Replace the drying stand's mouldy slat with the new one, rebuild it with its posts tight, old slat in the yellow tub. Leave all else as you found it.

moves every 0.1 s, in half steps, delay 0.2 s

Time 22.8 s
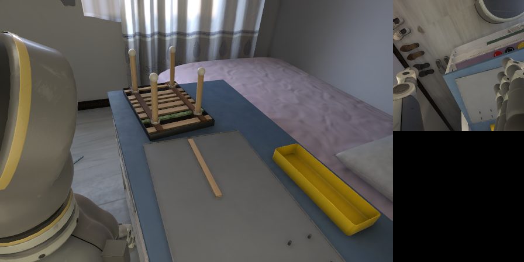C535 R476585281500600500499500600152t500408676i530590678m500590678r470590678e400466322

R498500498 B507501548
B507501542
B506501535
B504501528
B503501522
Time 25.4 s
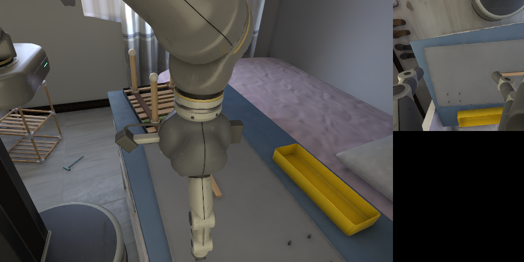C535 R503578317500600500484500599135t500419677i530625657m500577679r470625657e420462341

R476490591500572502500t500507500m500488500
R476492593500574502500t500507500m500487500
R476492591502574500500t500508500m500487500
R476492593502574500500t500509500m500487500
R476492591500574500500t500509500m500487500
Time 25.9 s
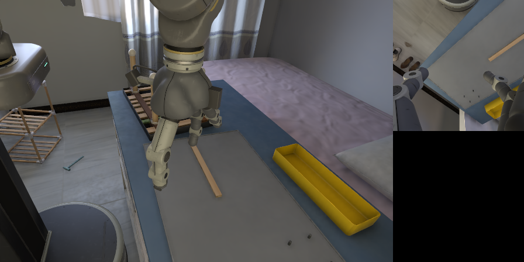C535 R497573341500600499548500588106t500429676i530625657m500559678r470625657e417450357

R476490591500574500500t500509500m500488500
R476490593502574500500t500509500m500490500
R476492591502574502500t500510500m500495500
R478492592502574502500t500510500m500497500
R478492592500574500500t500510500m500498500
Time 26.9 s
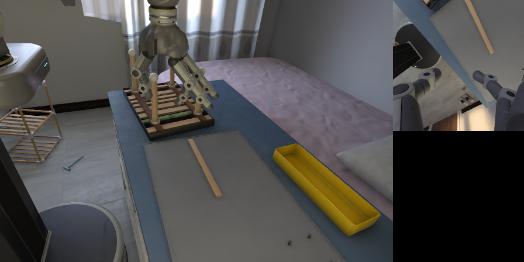C535 R484568392500600500593500464062t500453676i530625657m500538678r470625657e407438386

R476492591502574500500t500503500i500502498m500506501r500502498
R476492589502572500500t500502500i500505496r500505496
R478492588502572500500e494498516
R478492588502572500500i500502498r500502498
R478492586502570500500
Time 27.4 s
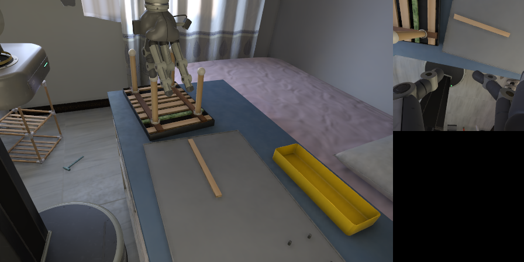C535 R477566418500600499548499412056t500458676i530624658m500538678r470624658e402437394

R478492590500570500500
R478492590500570500500
R478492590502572500500
R478494588502572500500
R480508576502562500500
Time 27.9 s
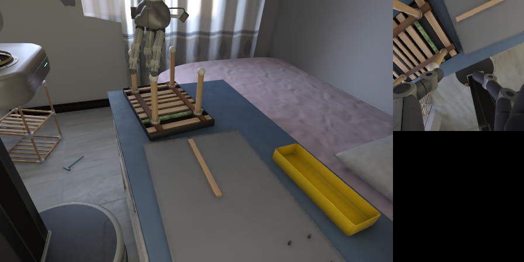C535 R472564440500600499489499401056t500459676i530624657m500538678r470624657e402437401

R485528560502548500500
R491538536502530500500
R498536514500512500500
R500522500
R500508498
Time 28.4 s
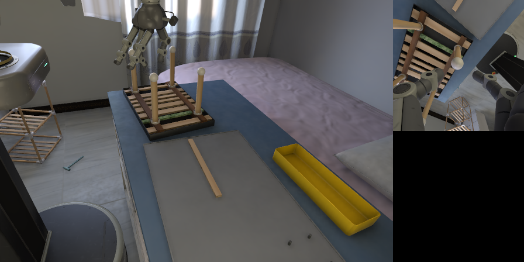C535 R467570458500600500440500420056t500459676i530624657m500538678r470624657e406439408

hold
hold
R502518502t500502500m500498500
R502540504502500500500t500505500m500495500
R502550504t500505500
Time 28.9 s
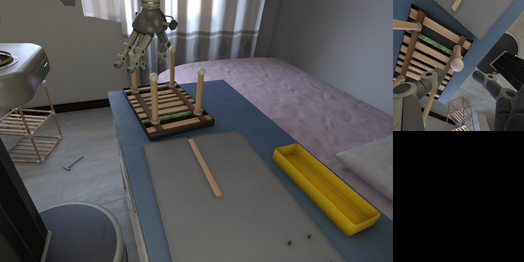C535 R467572458500600500440500420056t500459676i530624657m500538678r470624657e408440409

R500484498500500500500t500505500m500495500
Rt500505500m500495500
Rt500505500m500495500
Rt500505500m500495500
Rt500505500m500495500
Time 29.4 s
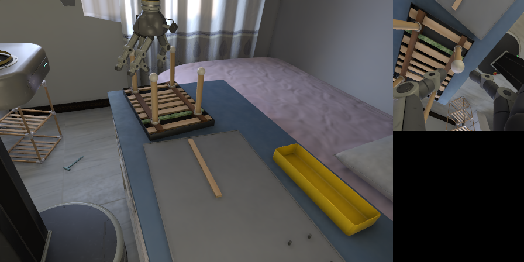C535 R467574458500600500440500420044t500464676i530624657m500532678r470624657e410441410

Rt500505500m500495500
Rt500496500m500505500
Rt500489500m500513500
Rm500512500
hold
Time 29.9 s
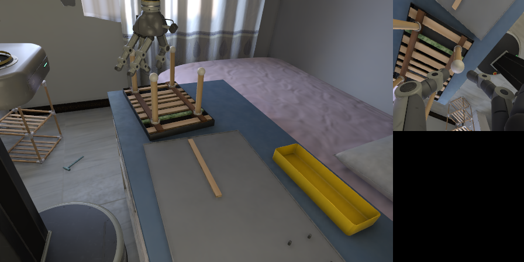C535 R467574458500600500440500420037t500469676i530624657m500529678r470624657e410441410

hold
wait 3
R500498500
R500490500
R500480500
R500470500
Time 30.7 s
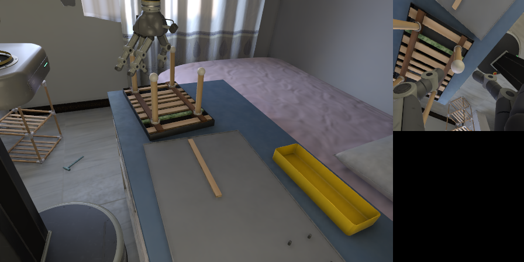C535 R467574458500600500440500420055t500459676i530624657m500538678r470624657e410441410

R500464500
R500468500
R500476500
R500488500
R500496500
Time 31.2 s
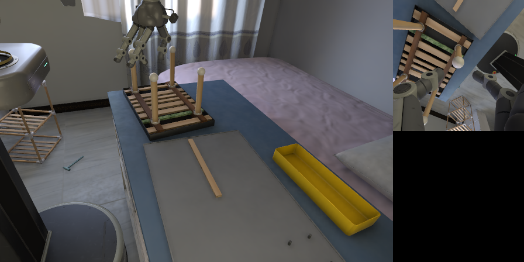C535 R467566459500600500440500420056t500459676i530624657m500538678r470624657e405439408

hold
hold
R500496500
R500498500498498500500
R500524502498492500500
R502550502500486500500
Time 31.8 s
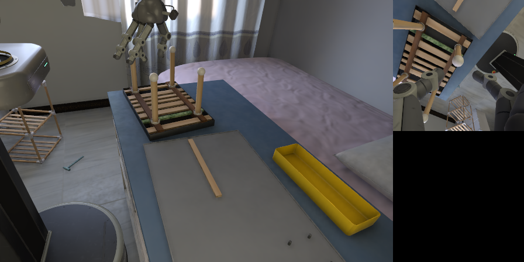C535 R467564459500600500440500420056t500459676i530624657m500538678r470624657e404438407

R502554502500488500500
R500540500500494500500
R498520500
hold
R500500498
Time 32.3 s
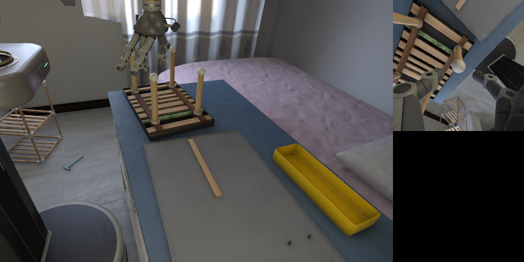C535 R467573459499600499447499415056t500459676i530624657m500538678r470624657e410441410

hold
hold
R500500500500498500500
R500508500t500505500m500495500
R500522500
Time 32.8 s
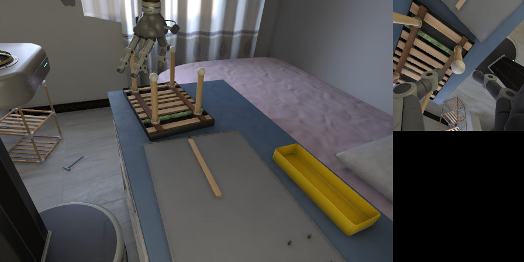C535 R467575459500600499447499415056t500459676i530624657m500538678r470624657e411441410

R500532500t500505500m500495500
R500536500t500505500m500495500
R500532500t500505500m500495500
R500520500t500505500m500495500
R500510500t500505500m500495500
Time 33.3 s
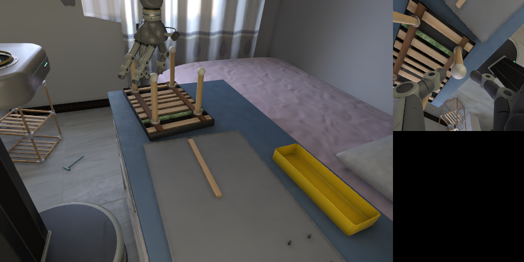C535 R467581459499600499448499415045t500465676i530624657m500532678r470624657e414443412

Rt500505500m500495500
Rt500505500m500495500
R500500500t500505500m500500499
Rt500501500m500498500
Rt500511496i500497503m500481494r500497503
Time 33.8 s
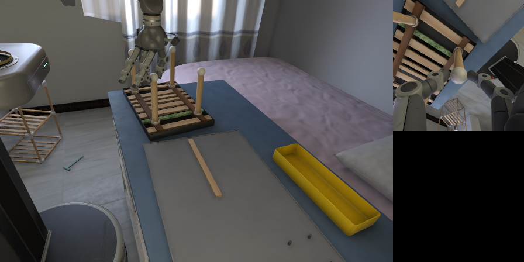C535 R467584459500600499448499415032t500471676i530624657m500527678r470624657e416444413

R500500500502492500500t500521491i500493506m500465485r500493506
R500500500502476500500t500529486i500493506m500455476r500493506
R500498500500464500500t500528487i500492506m500456477r500492506e506500488
R500498500500458500500t500529487i500492506r500492506
R500498500500454500500i500492506m500456477r500492506
R500498500500454498500t500528488i500492505r500492505
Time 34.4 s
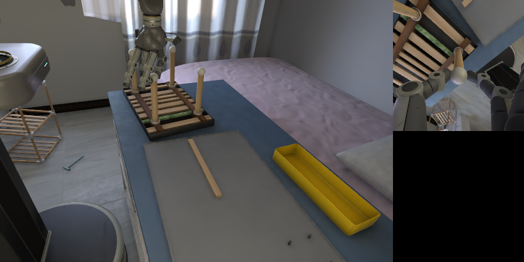C535 R467585459500600500462499407026t500475675i530617664m500524678r470617664e417445412

R500498500502454500500i500492505r500492505
R500498500502454500500
R500498500500454500500i500493504r500493504
R500498500500454500500
R502498500500454500500
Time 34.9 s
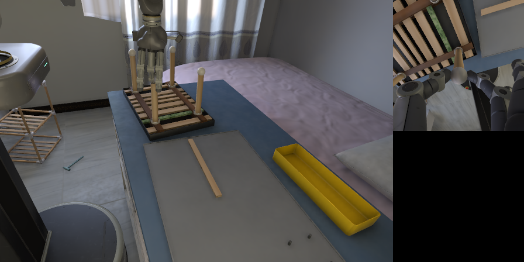C535 R467585459500600500506500400026t500475675i530605672m500524677r470605672e418445410

R502498500500454500500e510502484
R500498500502454500500i500498501r500498501
R502498500502454500500
R502498500500454500500
R502498500500456500500
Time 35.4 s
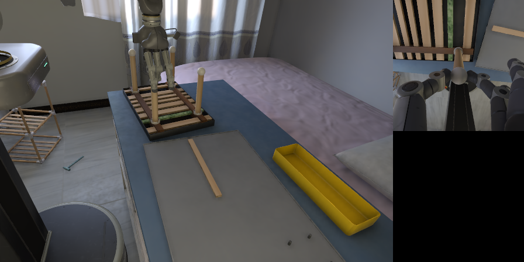C535 R467585459500600499545499411026t500475675i530600674m500524678r470600674e421446407

R502498500500466500500
R502498500500484500500
hold
hold
R502498500500454502500
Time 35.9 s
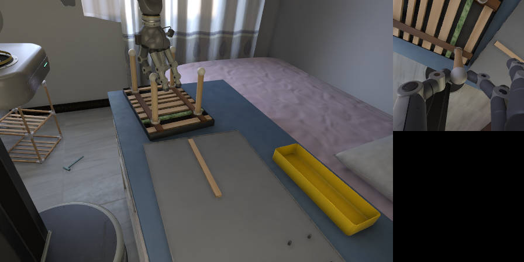C535 R467584459500600499575499434026t500475675i530599675m500524678r470599675e422446405

R502498502500408502500
R502498502502394500500e521510470
R500498500502392500500
R500498502500392500500
R502498502500392502500
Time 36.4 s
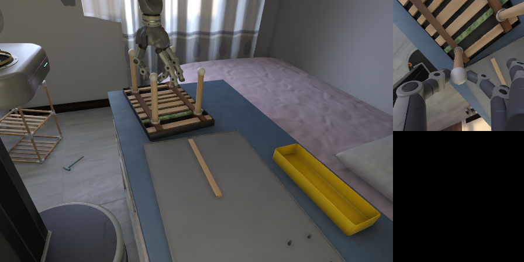C535 R467584459500600499596500473026t500475675i530599675m500524677r470599675e425447401

R502498502500392502500e527516469
R500498502500392500500
R500498502500392500500
R500498502500396502500
R500498502500398502500e525520473
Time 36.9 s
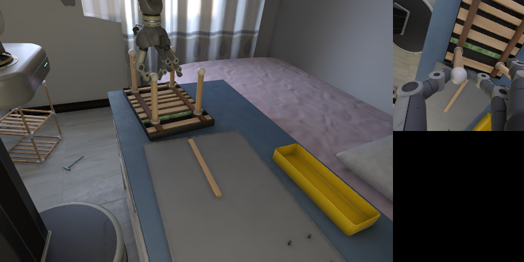C535 R467584459500600500565500576026t500474675i530599675m500524677r470599675e430450394

R500498502500396500500
R500498502500396500500
R500498502498396500500e523520476
R500498502498398500500
R498498502500400500500e525526473
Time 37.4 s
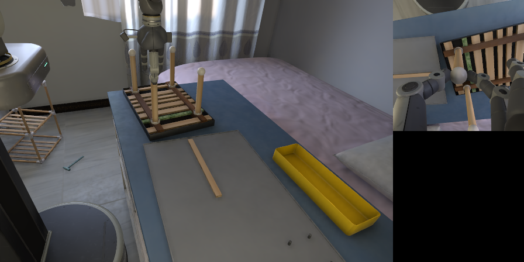C535 R467584459500600500471500596026t500474675i530599675m500524677r470599675e436455387

R498498502500402500500
R500498500500402500500e520524478
R500498502498402500500
R500498500500402500500
R500498500500410500500
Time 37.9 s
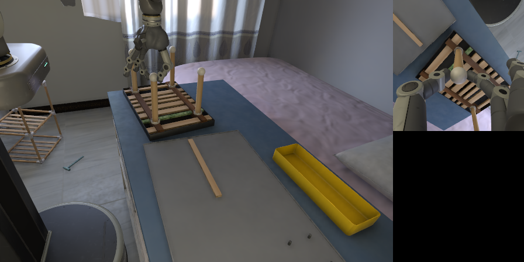C535 R467584459500600500405500530026t500474675i530599675m500524677r470599675e442462379

R500498500500448500500e508512492
R500498500500484500500
hold
hold
Rt500521492i500499500m500468486r500499500
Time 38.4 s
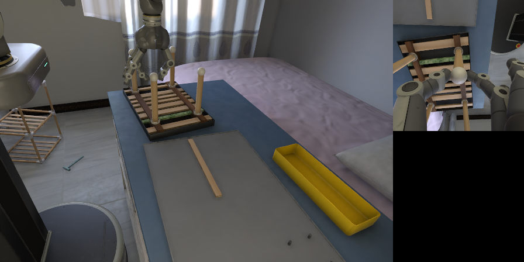C535 R467584459500600500405500470026t500474675i530599675m500524678r470599675e445465377

Rt500506498m500490497
Rt500499500i500501500m500501500r500501500
R498498500500508500500t500498500i500501500m500502500r500501500
R498500500500546500500t500497500m500502500e469460537
R498502500498586500500t500496500i500501499m500503500r500501499e442432571
R500498502498604498500t500495500i500513492m500504500r500513492
R502496500500604498500i500516490r500516490
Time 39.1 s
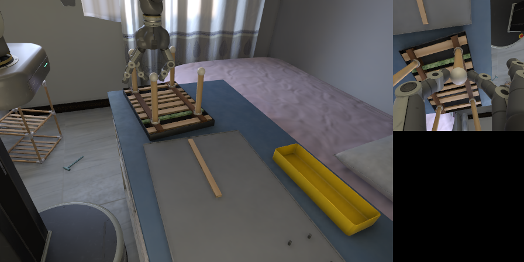C535 R467584459499600500400499494033t500471676i530599675m500527678r470599675e442462380

R502498496502604500500t500498500i500516489r500516489
R500500498502604500500i500514490r500514490
R498500502500604500500i500510492r500510492
R500500500498606500500
R500500500500608500500i500503497r500503497
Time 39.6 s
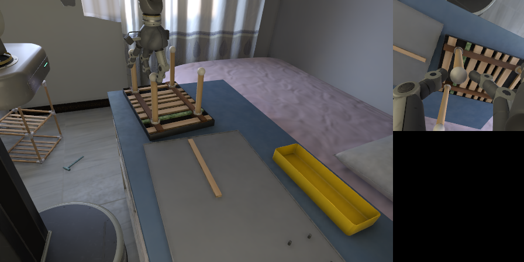C535 R467584459500600500442500581041t500467676i530620661m500531678r470620661e433452391

R498500500500608500500
R500498500500606500500
R500498500500608500500
R500500498500608498500
R500500500500608498500
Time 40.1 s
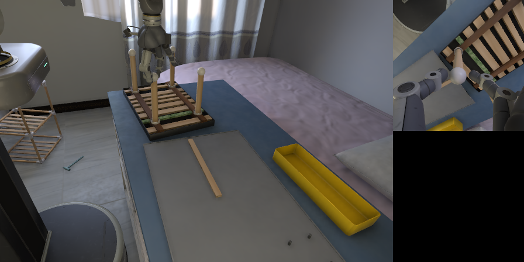C535 R467584459500600500540500592041t500467676i530624657m500531678r470624657e427448399

R500500500500608500500
R500500500500608500500e488494518
R500500500500606500500
R500498498500606500500
R498498500500608498500
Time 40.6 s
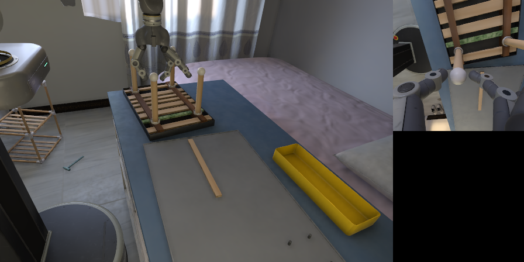C535 R467584459500600500598500521041t500467676i530624657m500531678r470624657e421446406

R498500500500608498500
R500500500500608500500
R502500500500608500500
R500500500500606500500
R498500500500606498500e488498516
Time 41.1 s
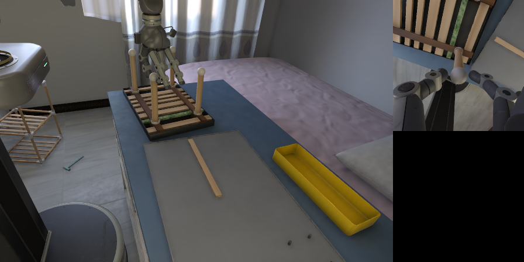C535 R467584459500600500559500420041t500467676i530624657m500531678r470624657e417444412

R500500500500608498500
R500500500500606500500
R500500500500570500500
R500500500500526500500
hold
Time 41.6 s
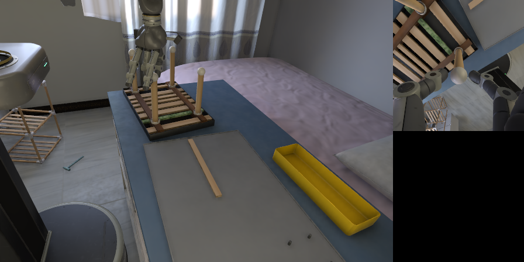C535 R467584459500600500465500406041t500467676i530624657m500531678r470624657e413444417

hold
Rt500502500m500498500
Rt500505500m500495500
hold
Rt500505500m500495500
Rt500504500m500495500
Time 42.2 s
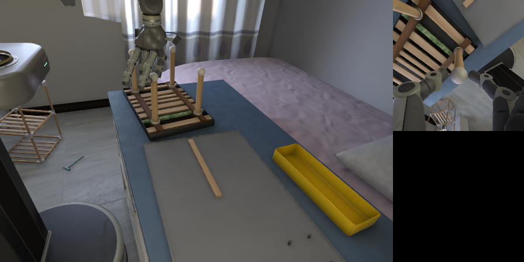C535 R467584459500600500461500408037t500469676i530624657m500529678r470624657e412444418

R500500498500492500500t500504500m500499500
R500500498500454500500t500502500m500496499
R500500500500414500500t500506498i500496504m500489496r500496504
R500500500500396500500t500510496i500493506m500483494r500493506
R500498500500392500500t500511496i500493506m500483494r500493506
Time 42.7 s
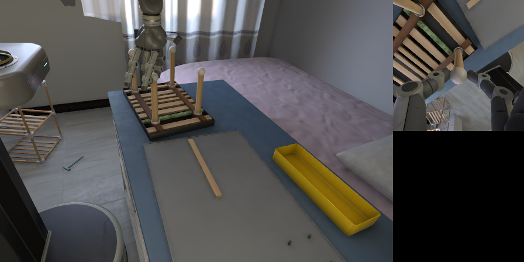C535 R467584459500600500468500405030t500473676i530624657m500526678r470624657e413444417

R500498500500392500500t500511496i500492506m500482494r500492506
R500498500500392500500i500492506r500492506e517504474
R500498500500390500500i500492506r500492506
R500498498500392500500i500492505r500492505
R500498500500392500500i500492505r500492505
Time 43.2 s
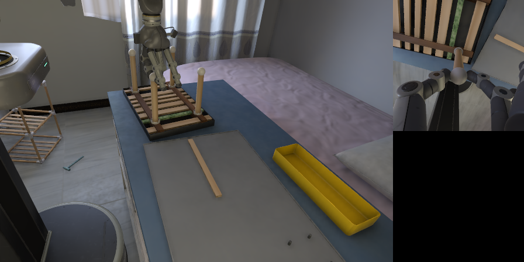C535 R467584459500600500570500428027t500474675i530614665m500524678r470614665e417444412

R500498500500392500500i500492505r500492505
R500498500500392502500i500492504r500492504
R500498500500392502500
R500498500500392500500e521508470
R500498500500392500500i500496502r500496502
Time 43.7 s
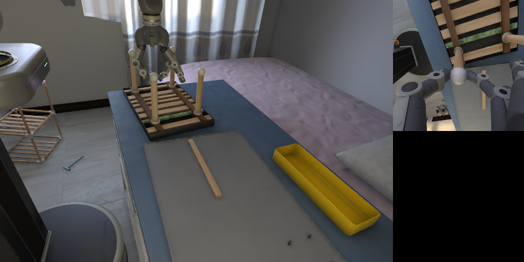C535 R467584459500600500597500524027t500474675i530602673m500524678r470602673e421446406

R500498500500392500500
R500498500500392500500
R500498500500392500500
R500498500500392502500
R500498500500392502500
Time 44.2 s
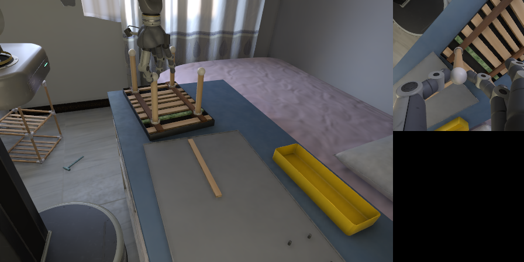C535 R467584459500600500528500596027t500473675i530596676m500524678r470596676e426448399

R500498500500392500500
R500498500500394500500e523516470
R500498500500396500500
R500498500500396500500
R500498500500396500500
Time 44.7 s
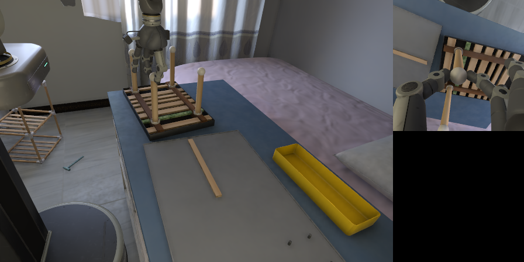C535 R467584459500600500439500579027t500473675i530595676m500524678r470595676e432452391

R500498500500398500500
R500498500500398500500
R500498500500428500500e516516482
R500498500500472500500
hold
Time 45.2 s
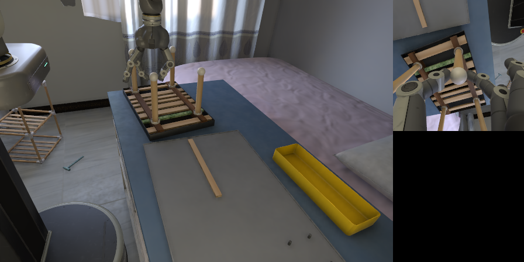C535 R467584459500600500402500483027t500473675i530595676m500524678r470595676e438457385

hold
R500498500500500500500
Rt500510497i500499500m500485495r500499500
Rt500505499m500493498
Rt500499500i500501500m500501500r500501500
Rt500498500i500501500m500502500r500501500
Rt500497500m500502500
R498500500500532500500t500496500m500503500e482482522
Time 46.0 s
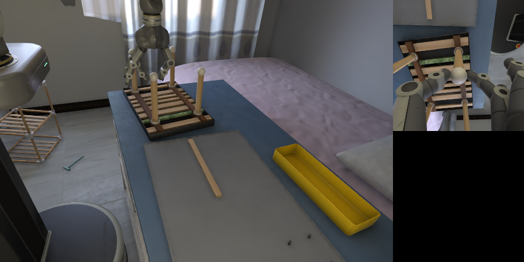C535 R467584459500600500405500470030t500472676i530595676m500526678r470595676e439458383

R500500500500574500500m500503500
R500498502500598498500i500512494m500503500r500512494
R500500500500604500500t500498500i500517490m500502500r500517490
R500500498500604500500i500516490r500516490
R500498500500606500500i500514490m500501500r500514490
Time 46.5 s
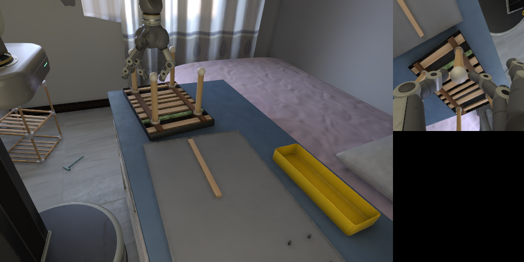C535 R467584459500600500404500527038t500468676i530602673m500530678r470602673e434453389

R498498500500608500500i500513490r500513490
R500500500500608500500i500510492r500510492
R500500498500608500500
R500500500500608500500
R500500500500608500500
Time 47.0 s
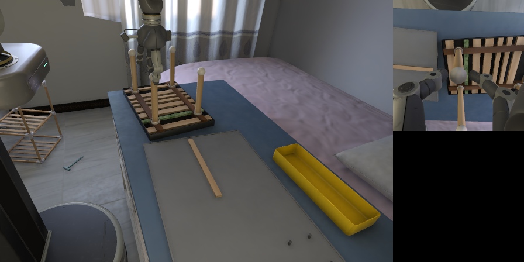C535 R467584459500600500473500596040t500467676i530623659m500531678r470623659e428449396

R500500500500606500500i500501499r500501499
R500498500500606500500
R498498500500608500500
R498500500500608500500
R500500500500608498500e486496518
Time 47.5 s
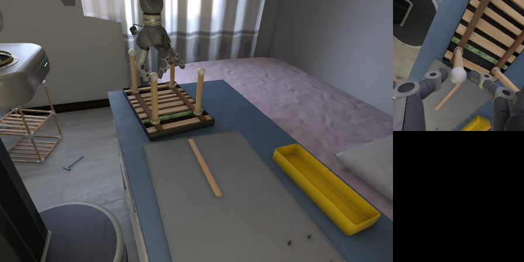C535 R467584459500600500570500572040t500467676i530624657m500531678r470624657e422446404

R500500498500608498500
R500500498500608500500
R500500500500608500500
R500500502500608500500
R500500500500608500500
